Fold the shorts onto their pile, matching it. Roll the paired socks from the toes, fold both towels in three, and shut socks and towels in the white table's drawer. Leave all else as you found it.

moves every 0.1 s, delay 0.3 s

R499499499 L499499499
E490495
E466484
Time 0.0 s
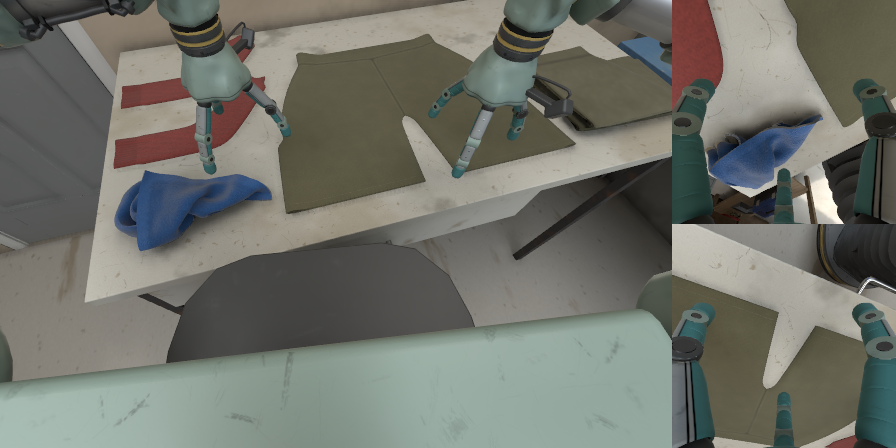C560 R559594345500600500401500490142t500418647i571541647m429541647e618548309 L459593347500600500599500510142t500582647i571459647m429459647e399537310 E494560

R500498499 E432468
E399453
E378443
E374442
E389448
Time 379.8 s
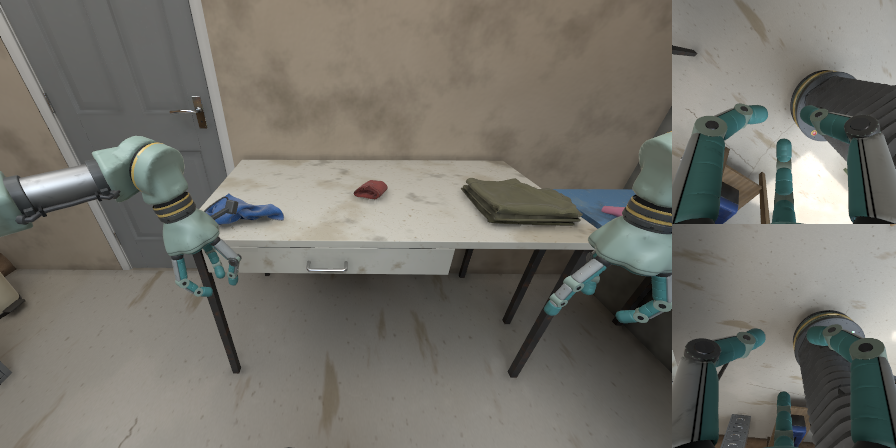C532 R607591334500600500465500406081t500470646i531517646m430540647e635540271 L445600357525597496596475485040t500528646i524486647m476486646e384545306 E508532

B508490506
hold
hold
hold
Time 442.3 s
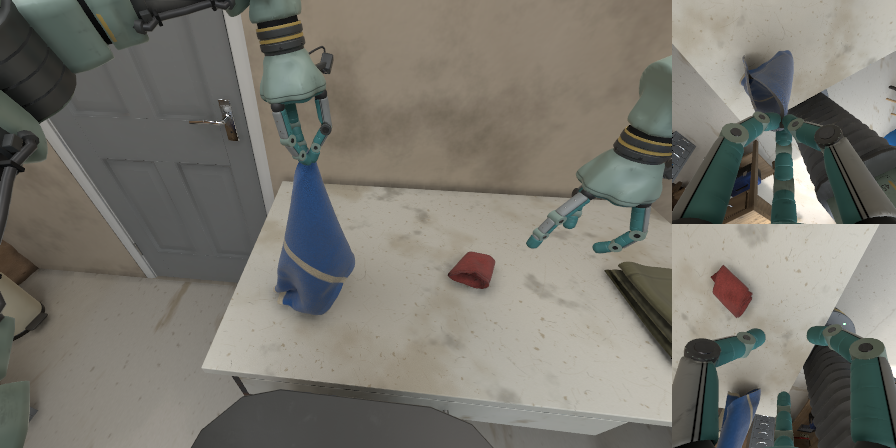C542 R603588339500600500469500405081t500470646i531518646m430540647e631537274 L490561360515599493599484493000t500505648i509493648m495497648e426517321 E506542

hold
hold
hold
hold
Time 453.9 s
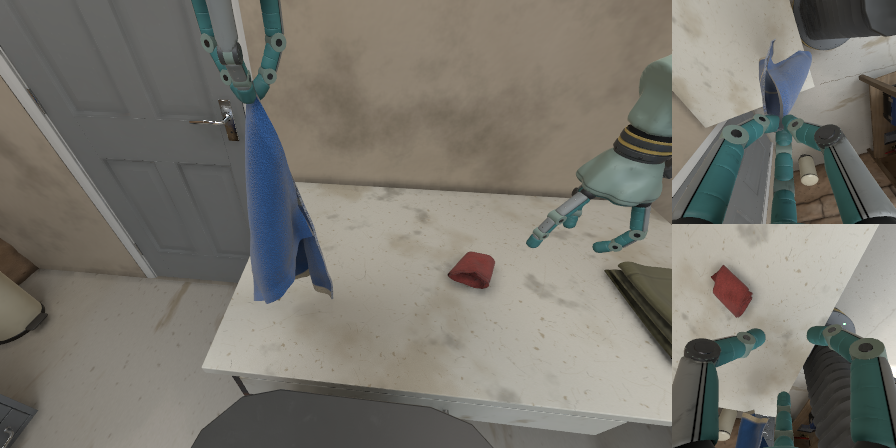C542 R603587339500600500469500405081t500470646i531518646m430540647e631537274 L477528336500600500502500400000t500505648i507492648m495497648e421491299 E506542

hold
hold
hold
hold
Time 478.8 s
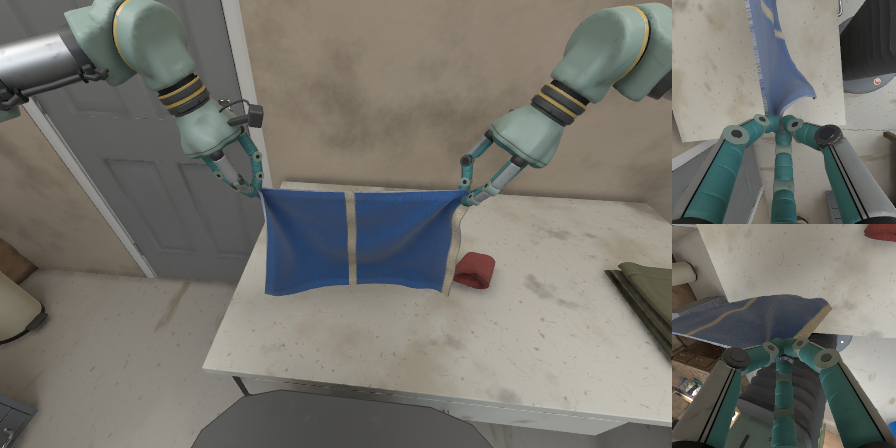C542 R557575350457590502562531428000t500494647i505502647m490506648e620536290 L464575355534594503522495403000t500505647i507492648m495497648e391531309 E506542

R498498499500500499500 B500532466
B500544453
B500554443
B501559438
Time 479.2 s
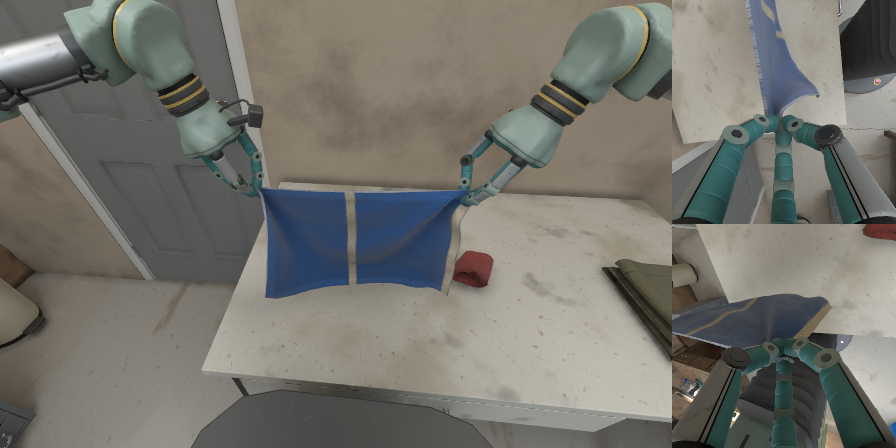C542 R557575350456590502562531428000t500494647i505502647m490506648e616536289 L464574355533594503522495403000t500505647i507492648m495497648e388532310 E506542

B501559437
B501555441
B501548449
B500537461
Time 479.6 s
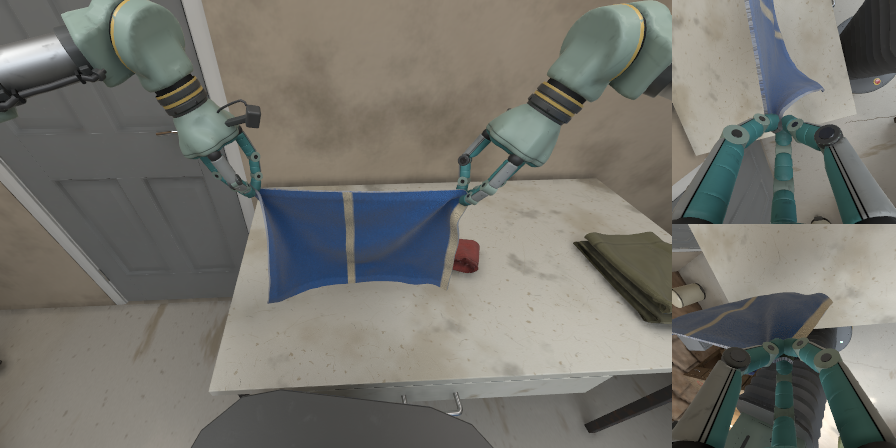C542 R557574350458591502562530428000t500494647i505502647m490506648e618536288 L464575355534594503522495403000t500504647i508492649m495497648e390532312 E506542

B500523475
hold
hold
hold
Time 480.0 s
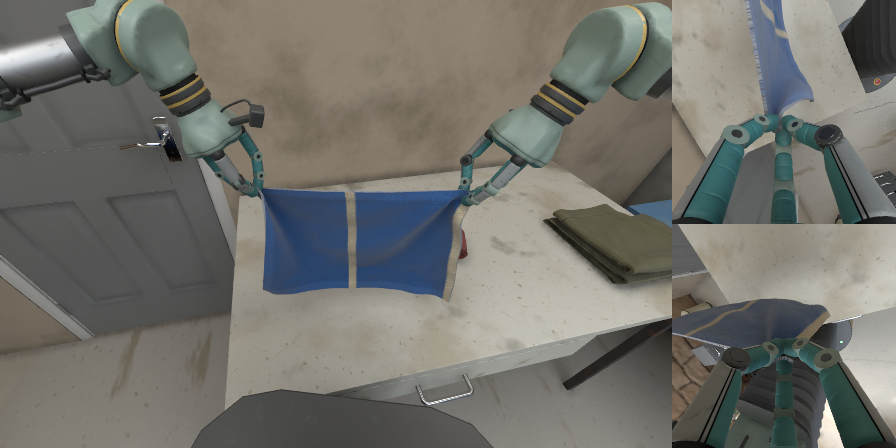C542 R558575350458591501562530428000t500494647i505502647m490506648e621536289 L465575355534594502522494403000t500504647i507492649m495497648e393531309 E506542

hold
R497498499
hold
hold
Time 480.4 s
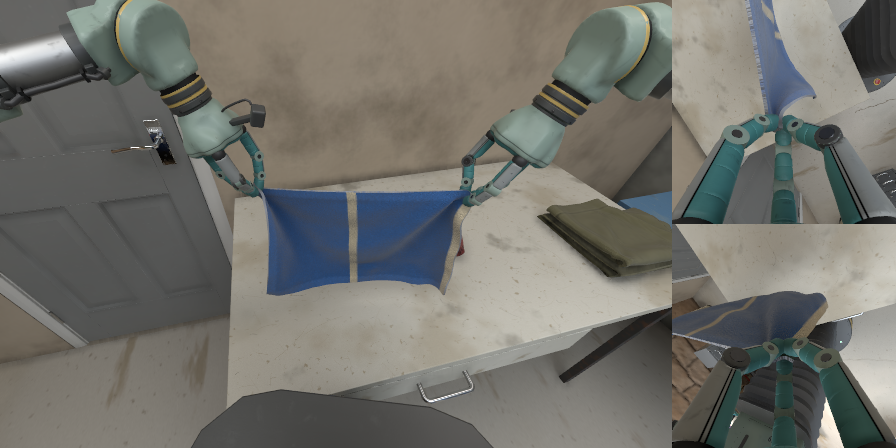C542 R558575350457590502562531428000t500494647i505502647m490506648e619536290 L465574355534594503522495403000t500504647i507492649m495497648e390531309 E506542

hold
hold
hold
hold
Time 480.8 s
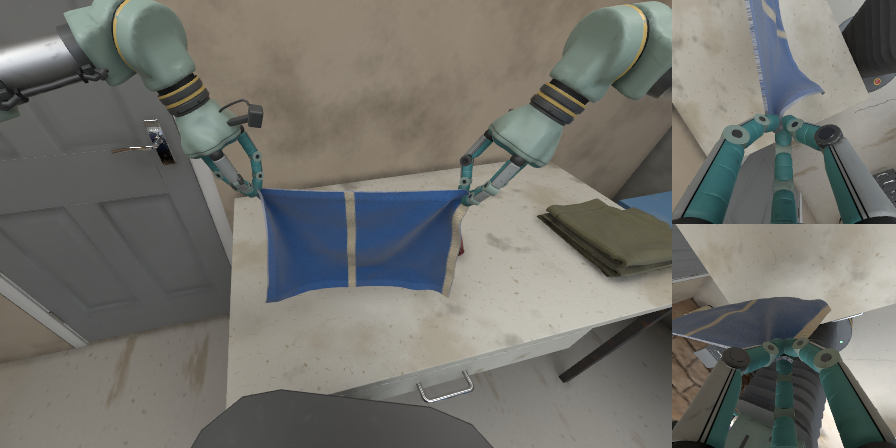C542 R558574350458591501562530428000t500494647i505502647m490506648e620536290 L464575355534594503522495403000t500504647i507492649m495497648e391531308 E506542

hold
R499500499 L499500499
R499504498e498506503 L499504499e502506502
R500513498e498514503 L500512499e502514502
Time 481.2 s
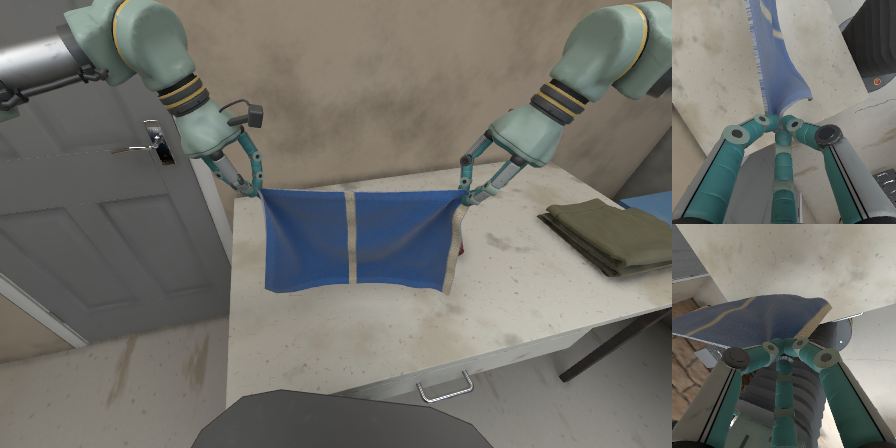C542 R557575350458591502562530428000t500494647i505502647m490506648e619536290 L464575355534594503522495403000t500504647i507492649m495497648e391531309 E506542

R500522498e498523502 L500522498e502523502
R501531499e499531502 L500531498e501531502
R500532499e498532502 L500533498e501532502
R500531499e498532502 L500531499e502532502
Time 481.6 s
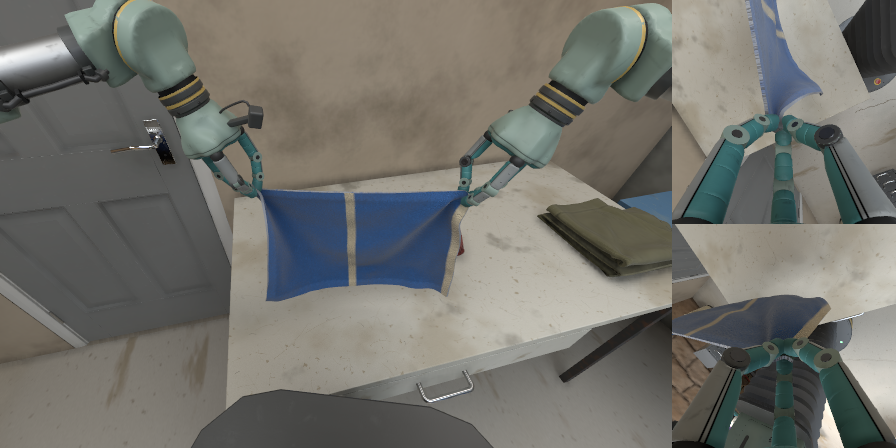C542 R557575350458591502562530428000t500494647i505502647m490506648e620537290 L464575355534594503522495403000t500504647i507492649m495497648e391533309 E506542

R500529499e498531502 L500529499e502531502
R500528498e498531502 L500528499e502530502
R500527498e498530502 L500527498e502530502
R500523498e497527502 L500523499e503527502
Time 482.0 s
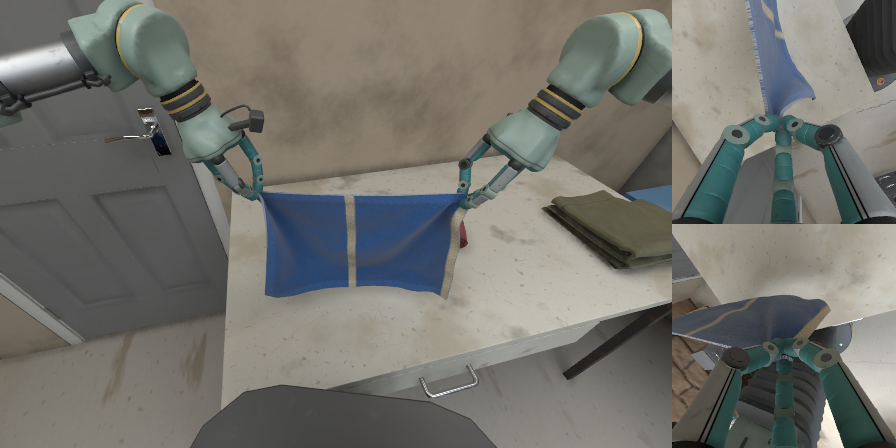C542 R557576350458591501562530428000t500494647i505502647m490506648e620537290 L464576355534594503522495403000t500504647i507492649m495497648e391532309 E506542

R500515499e497520502 L500515499e504520502
hold
hold
L500499498
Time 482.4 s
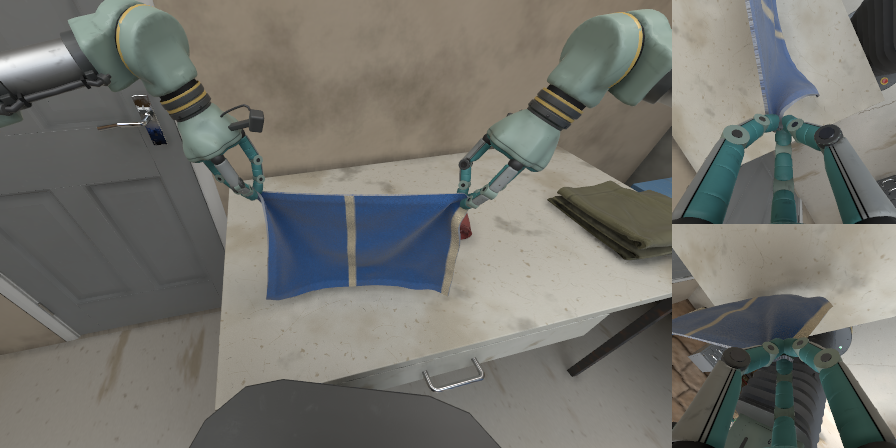C542 R557576350458591501562530428000t500494647i505502647m490506648e620537290 L464576355534594503522495403000t500504647i507492649m495497648e391533309 E506542

hold
hold
hold
hold
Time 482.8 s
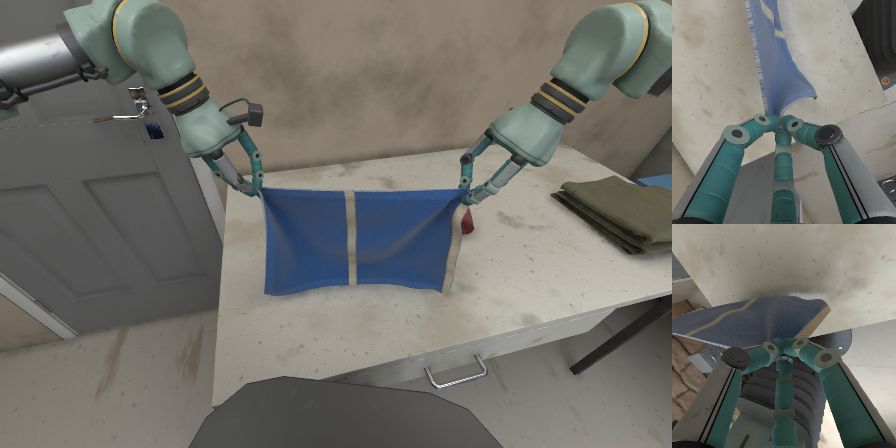C542 R557574350458591502562530428000t500494647i505502647m490506648e620536290 L464574355534594503522495403000t500504647i507492649m495497648e391531309 E506542

hold
hold
hold
hold
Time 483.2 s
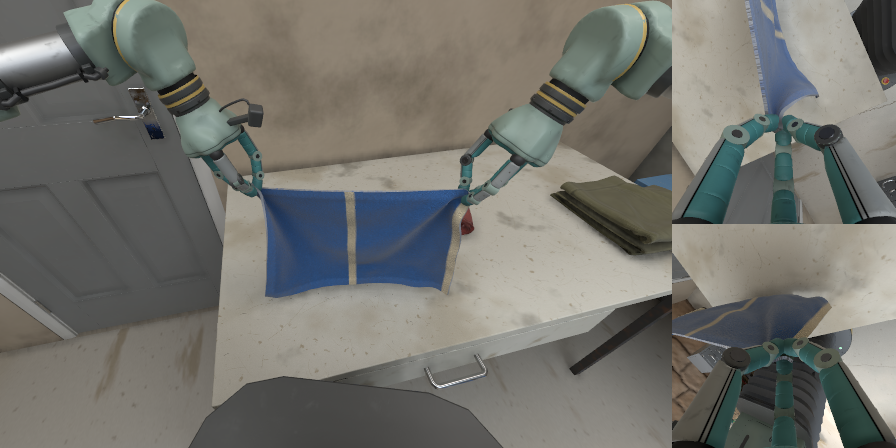C542 R557574350458591502562530428000t500494647i505502647m490506648e620536290 L464575355534594503522495403000t500504647i507492649m495497648e391531309 E506542

hold
hold
hold
hold
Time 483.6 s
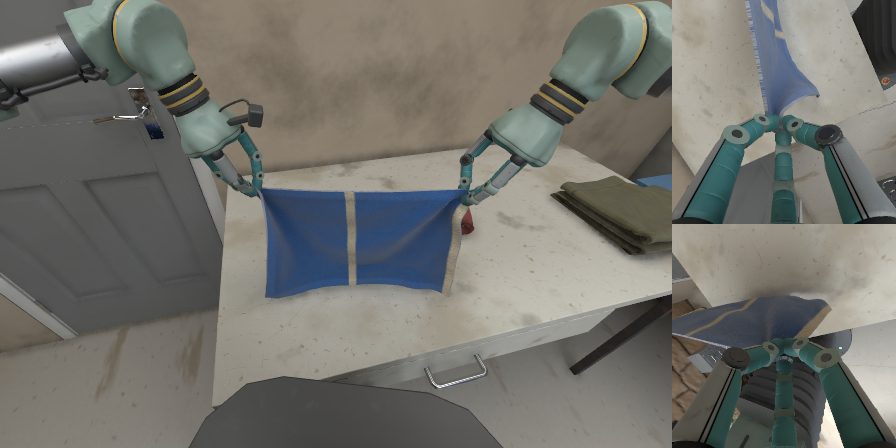C542 R557574350458591501562530428000t500494647i505502647m490506648e620536290 L464575355534594503522495403000t500504647i507492649m495497648e391531309 E506542

hold
hold
hold
hold
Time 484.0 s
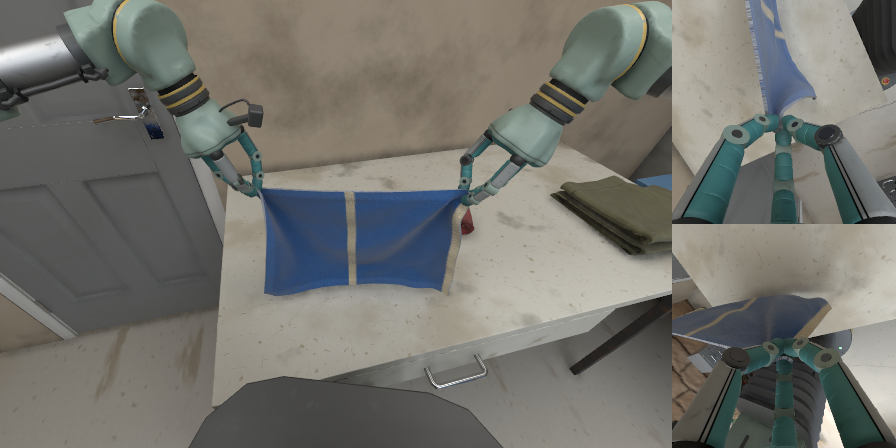C542 R557574350458591501562530428000t500494647i505502647m490506648e620536290 L464575355534594503522495403000t500504647i507492649m495497648e391531309 E506542

hold
hold
hold
R500499497 L500499497
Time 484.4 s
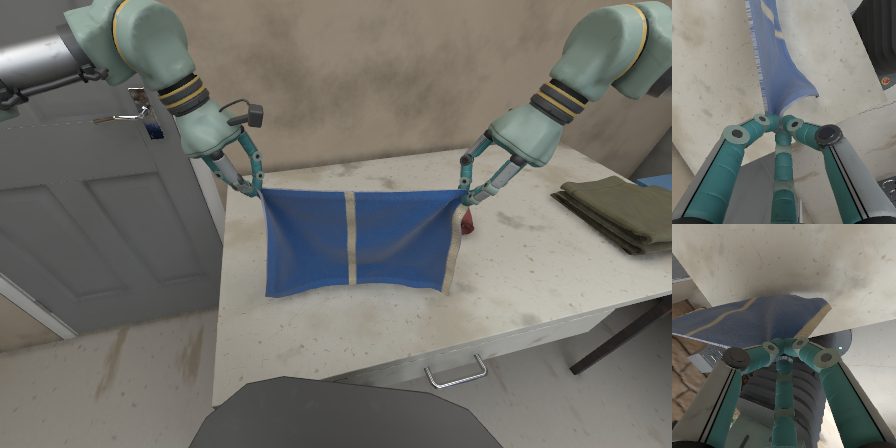C542 R557574350458591501562530428000t500494647i505502647m490506648e620536290 L464575355534594503522495403000t500504647i507492649m495497648e391531309 E506542

R500499492 L500499488499498500500
R499499486499500500500 L500499478498496500500
R499498480499499499500 L500498466497493500500
R499498476498499499500 L500498458496491499500
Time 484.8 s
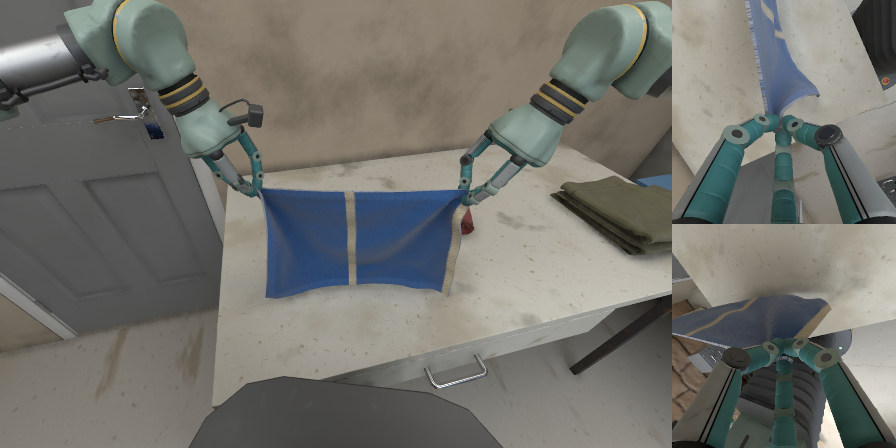C542 R557575350458591501562530428000t500494647i505502647m490506648e620536290 L464575355534594503522495403000t500504647i507492649m495497648e391531308 E506542

R498499473498499499500 L500499453495490499500
R497499471497499499500 L500499449494489499500
R497499470497499499500 L500499447493488499500
R497499469497499498500 L499499445493487499500
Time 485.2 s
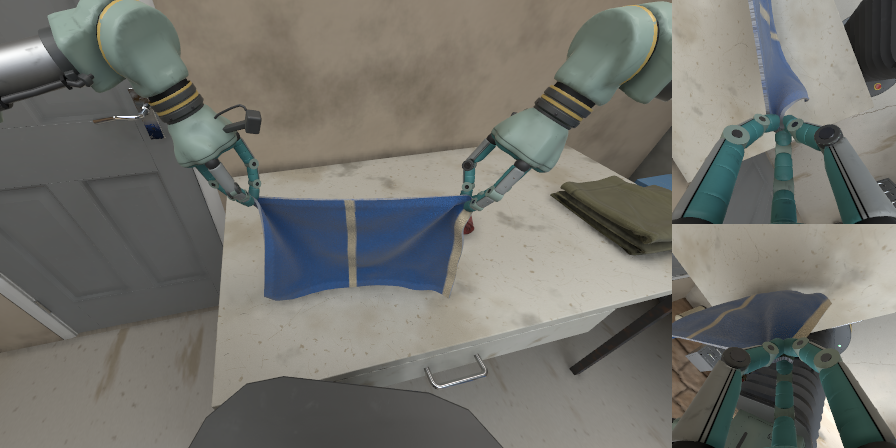C542 R557574344458591500563529428000t500494647i505502647m490506648e622536287 L464575345534594502529492405000t500504647i507492649m495497648e386532304 E506542

R497500469497499498500 L499499444492487499500
R497500469497499498500 L499500444492487499500
R497500471496498498500 L499500446492487500500
R497499472496498498500 L500501448492486500500e489500487
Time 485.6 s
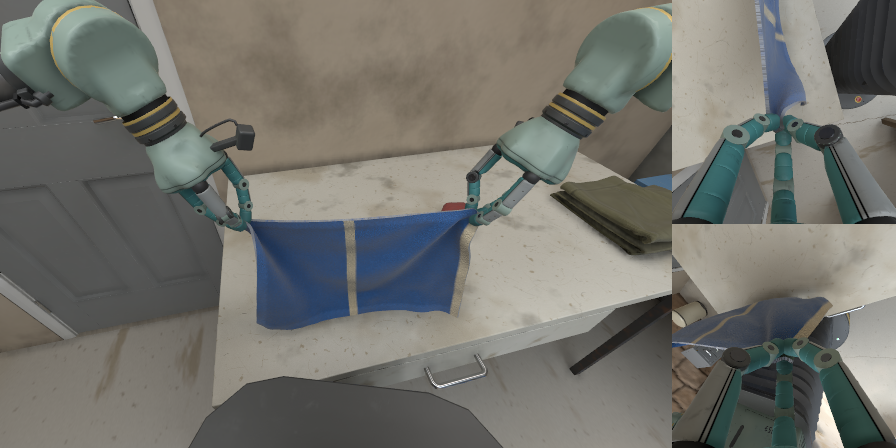C542 R556575335460591497564526428000t500494647i505502647m490506648e625536284 L464575329535594501541485410000t500504647i508492649m495497648e380534299 E506542

R498499474496498498500 L500500452493487500500e489499487
R498500476496499498500 L499500456493487499500e491499487
R498500479496499498500 L499500462493488499500
R498501482496498498500 L499501467493488499500i464524465
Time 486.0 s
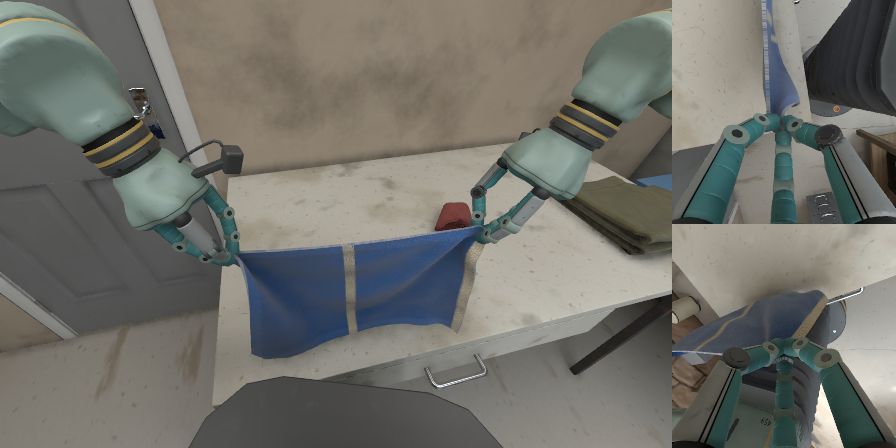C542 R555575327462592493566522428000t500494647i505502647m490506648e627536282 L464575313535594498554478419000t500504647i508492649m495496648e377534295 E506542

R498500487496498498500 L500501475494489499500
R499501491496499498500 L500501482495490499500
R499503496496500498500 L499503491495492500500
R499506500497502498500 L499505498495494500500
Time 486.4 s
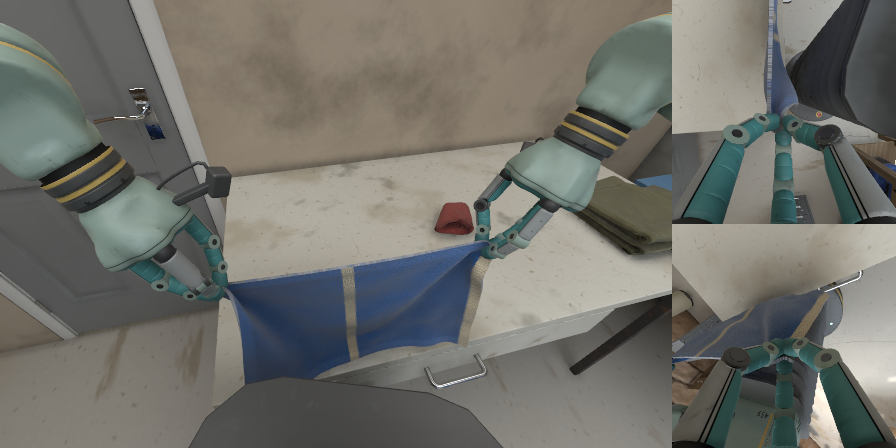C542 R555575320464593489567518428000t500494647i505502647m490506648e627536281 L464575301536593496564472428000t500504647i508492649m495496648e374534292 E506542

R498511506497503499500 L498510505495495500500
R497515510497503499500 L497514510496495500500
R497518513497503499500 L496518513496495499500
R496519515497504498500 L496520515496495499500
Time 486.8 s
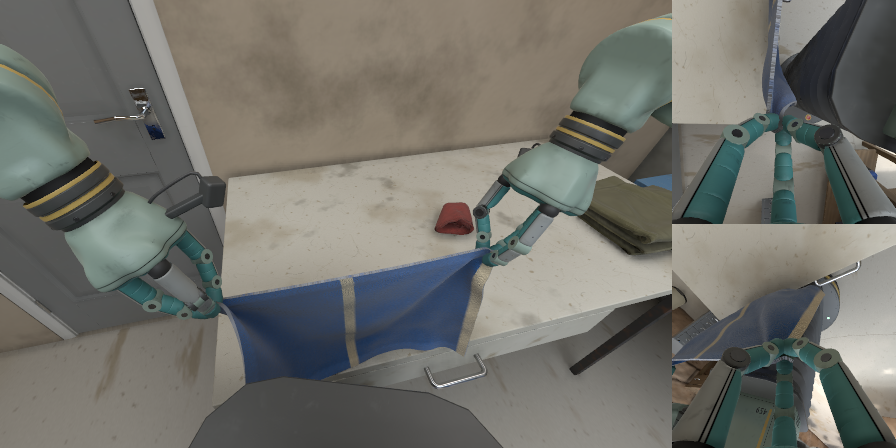C542 R554577319466593485567513427000t500494647i505502647m490506648e626536283 L464577299537593495569468435000t500504647i508492649m495496648e374535292 E506542

R496520516497504498500 L496521516496495500500
R495521517498505498500 L496521517496495500500
R496522519498505498500 L495523519496495501500
R495524520498505498500 L495524521495495501500
